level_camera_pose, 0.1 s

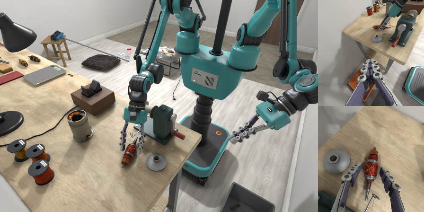R -106 601 477, -15 84 -52, -96 0 28, 57. L 254 470 415, -71 69 -12, -17 0 99, 0. Camera 1514, 1 63 78, 100 -1 0
R474650369485584448404500528057 L564617354429569488483500599000

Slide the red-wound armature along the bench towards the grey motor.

R473651369
